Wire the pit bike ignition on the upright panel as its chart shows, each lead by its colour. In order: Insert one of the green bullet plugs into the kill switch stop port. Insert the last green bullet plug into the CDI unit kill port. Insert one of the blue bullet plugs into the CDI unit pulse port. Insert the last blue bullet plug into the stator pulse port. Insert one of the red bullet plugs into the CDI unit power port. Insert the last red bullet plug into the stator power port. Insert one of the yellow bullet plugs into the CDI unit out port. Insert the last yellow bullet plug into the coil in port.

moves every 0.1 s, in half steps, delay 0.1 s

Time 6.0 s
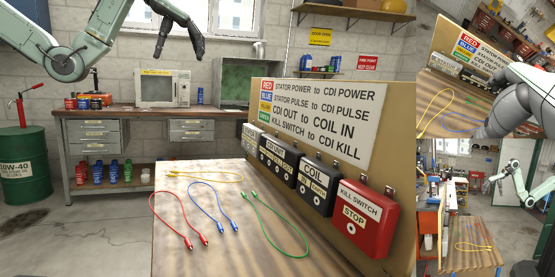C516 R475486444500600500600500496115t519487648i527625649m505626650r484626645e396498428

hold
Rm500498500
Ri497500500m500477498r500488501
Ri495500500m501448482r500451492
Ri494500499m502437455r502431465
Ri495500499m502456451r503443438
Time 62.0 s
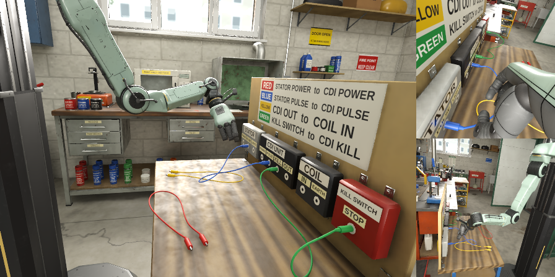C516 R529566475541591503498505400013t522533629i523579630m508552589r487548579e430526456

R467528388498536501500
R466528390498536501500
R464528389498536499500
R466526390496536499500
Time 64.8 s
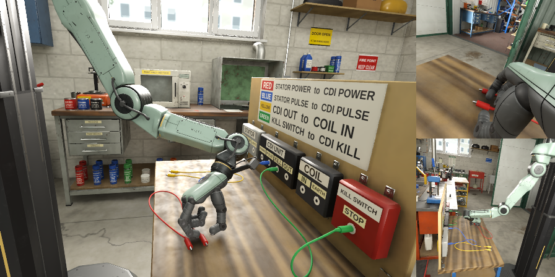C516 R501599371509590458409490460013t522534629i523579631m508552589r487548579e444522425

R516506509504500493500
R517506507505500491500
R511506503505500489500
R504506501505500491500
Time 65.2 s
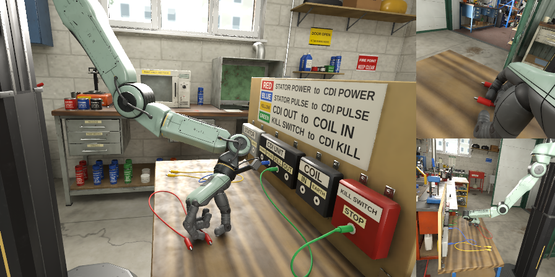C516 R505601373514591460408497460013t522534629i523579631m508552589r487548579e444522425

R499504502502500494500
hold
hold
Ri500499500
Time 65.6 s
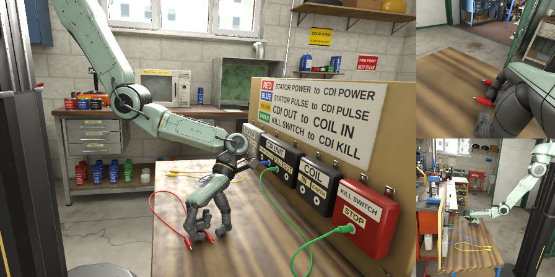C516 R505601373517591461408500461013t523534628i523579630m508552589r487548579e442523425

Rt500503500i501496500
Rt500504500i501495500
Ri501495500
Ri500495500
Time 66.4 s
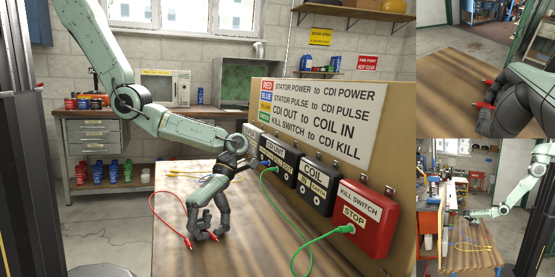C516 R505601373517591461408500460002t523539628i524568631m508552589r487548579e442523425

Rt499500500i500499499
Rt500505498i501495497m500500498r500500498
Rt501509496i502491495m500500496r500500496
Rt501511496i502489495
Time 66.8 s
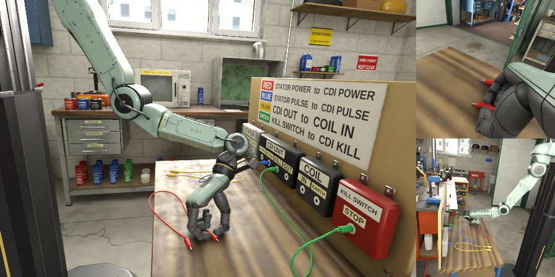C516 R505601373517591461408500460000t523540628i525566630m508552587r487548577e442523425

Rm500500496r500500496
Rt501511495m500500496r500500497
Rm500500496r500500497
Rt501510495m500500496r500501497
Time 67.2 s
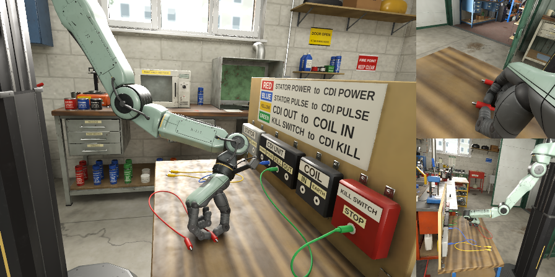C516 R505601373517591461408500460000t523541628i525566630m508552582r487548573e442523425

Rt501511495m500500496r500501497
R501496498m500500496r500501497
R500490500m500501497r500501497
R503478505500496500500t500508496i501492496m500501498
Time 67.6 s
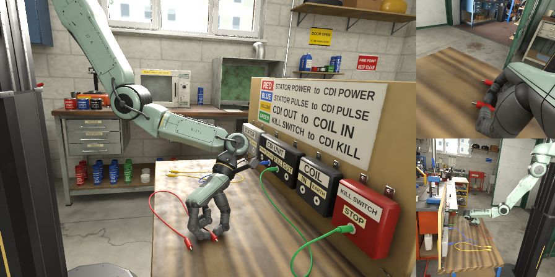C516 R505600373517591461408500460000t523541628i525566630m508553577r487550569e442523425

R505464512500494500500t500505498i501495498m500501498r500502498
R513456533500484500500i501496498m500501499
R522454559500472500500
R530456580500462500500t500507497i501494497
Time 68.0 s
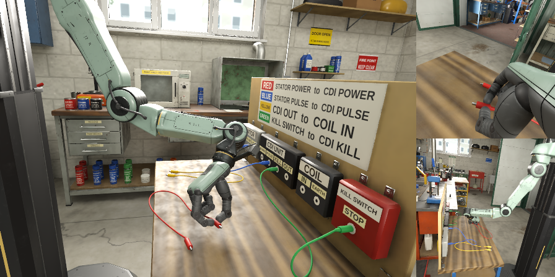C516 R508591380521591464414500449001t523541629i525566631m508554575r487552567e436526429

R539460593500456500500t500508497i501493496
R541462600498452501500t501509496i502492495
R541464602498452499500t501510496i502491495
R542466602500452500500t501511495i502490494
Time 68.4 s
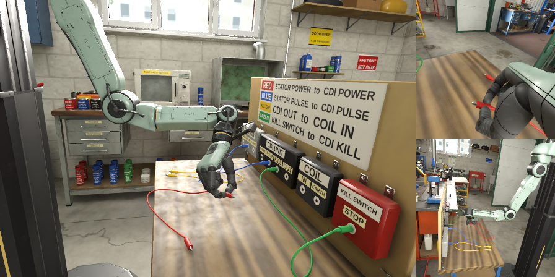C516 R517582402532591472437499423000t523541629i526566630m508554575r487552567e430528437

R543470601500452500500
R545472601500452500500
R545476601500450500500
R547484602498450499500
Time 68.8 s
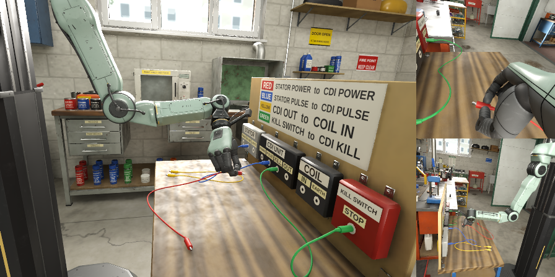C516 R527576425539591485469498405000t523541629i525566630m508554575r487552567e427529442

R549490602498452499500
R549496600498452499500
R545506593498456499500
R535510571498466499500
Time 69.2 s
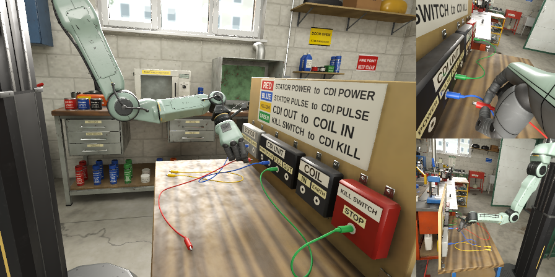C516 R538575447542591497504495400000t523541629i525566630m508554575r487552567e429528447

R526508545501478498500
R513504520501488498500
R502502507t501510495i501491495
R500500500t501506497i501494497
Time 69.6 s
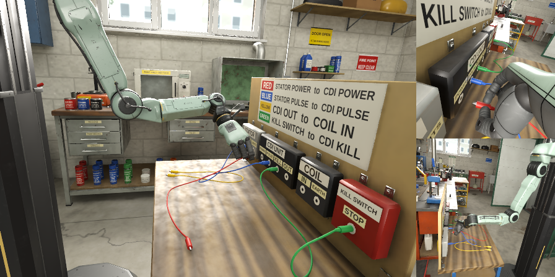C516 R541576454543590501515494401000t523541629i525566630m508554575r487552567e430527448

Rt500504498i500495498
hold
Rt500505498
hold
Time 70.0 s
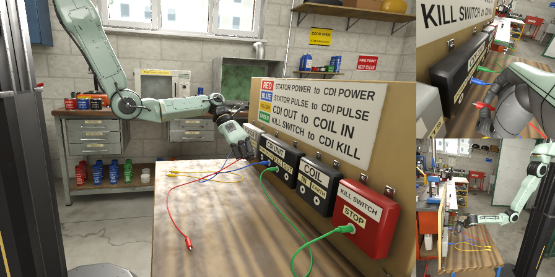C516 R541576454543590501514495401001t523541629i525566631m508554575r487552567e430527448

R504500501
R512500502500504500500
R520498502501506498500
R524498503501506498500
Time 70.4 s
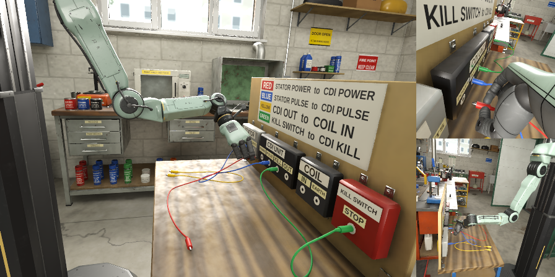C516 R544576454543590500512495401001t523541629i525566631m508554575r487552567e432526450

R522498504500506500500
R516500503
R512500502
R508500502
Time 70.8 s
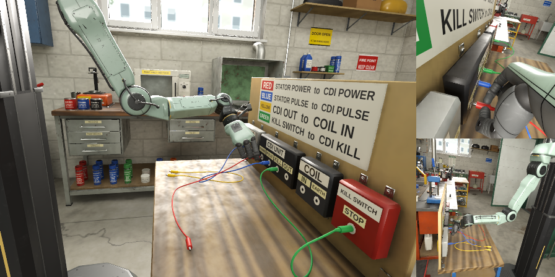C516 R547576455543590499509495401001t522541629i525566631m508554575r487552567e437524451

R506498502
Rt501506497i501494497
Rt502507497i502493496
Rt502508496
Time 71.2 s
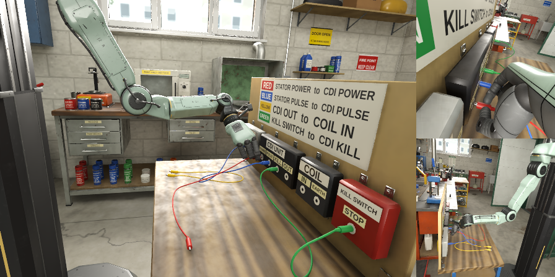C516 R548576455543590499509495401000t522541629i525566631m508554575r487552567e437524451

Rt502509496i501491495
Rt502511495i501490494
R498498499
R492500498
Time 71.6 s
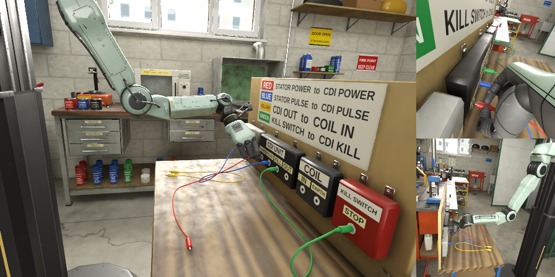C516 R548576455543590499510495401000t522541628i525566631m508554575r487552567e437524451

R487500496t502509496i502491495
R480500496500498500500t501505498i501494497
R476500497500494500500t501504498i501496497
R476502497499494502500
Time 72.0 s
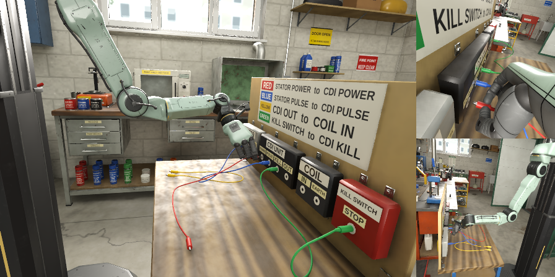C516 R544576454543590500512495401000t523541629i525566631m508554575r487552567e433526450

R482500499501494502500
R490500499i501495498
R496502499500498500500
hold
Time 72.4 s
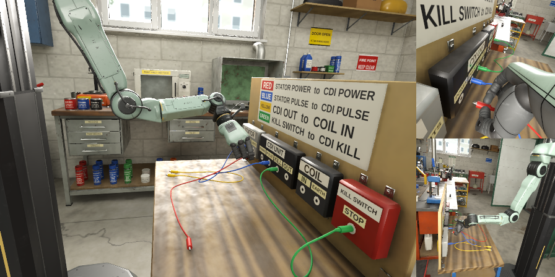C516 R541576454543590502515495401000t523541628i525566630m508554575r487552567e429527448

hold
hold
R508498502499502502500
R518496503499504502500
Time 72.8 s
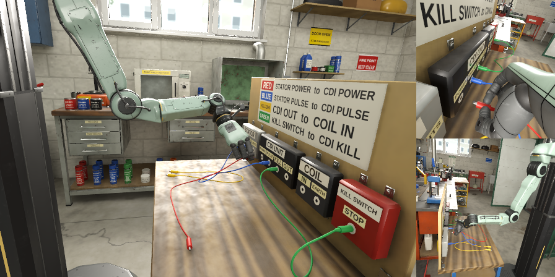C516 R541576454542591502514495401000t523541628i525566631m508554575r487552567e430527449

R524496505499506502500
R525496506499506502500
R520498504
R514498502
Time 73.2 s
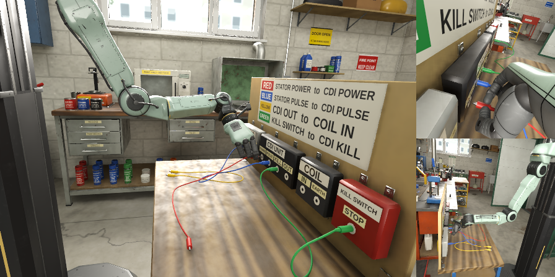C516 R547576455541591500511495401000t523541628i525566631m508554575r487552567e437524451

R510498501
R508498502
Rt501505498i501495497
R504500501t501506498i501494497
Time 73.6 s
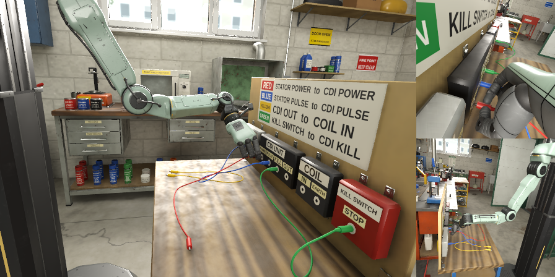C516 R548575455541591500511495401000t523541628i525566631m508554575r487552567e438523452

Rt501507497i501493496
Rt502509497i501492495
Rt502510496i502491494
Rt502511496i502490494
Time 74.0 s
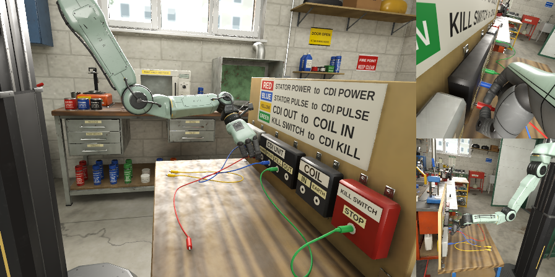C516 R548576455541591500511495401000t522541628i525566631m508554575r487552567e438523452

Rt503515493i503485491m500500501r500500501
R506502502t504524486i505478484m500499502r500499502
R510502501t505528483i506474480m500499501r500500501
R516500503t505529482i506473479
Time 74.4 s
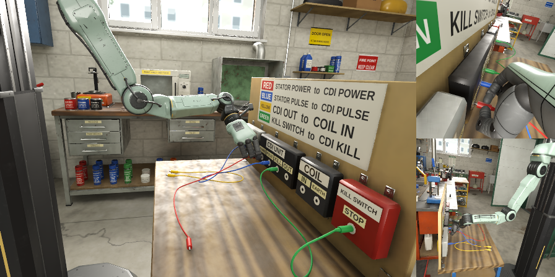C516 R548576455541591500511495401000t522542628i525566631m508553577r487551568e439523452

R520500504m500501499
R521500506r500500499
R523496507t506528483
R523492507t505528482
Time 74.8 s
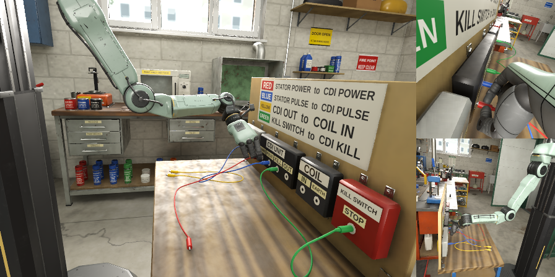C516 R550576456541591500511495401000t521543628i525567631m508554576r487552567e441522453

R519490506
R514494508
R512498510
R512502508
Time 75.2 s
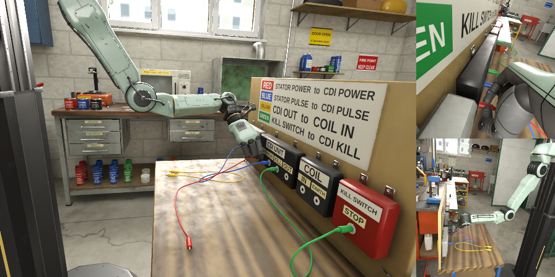C516 R550576456541591499510495401000t520544628i524567632m508554576r487552567e441521453

R513502504
R515500500501500498500
R515498498501500496500
R515496500502500494500
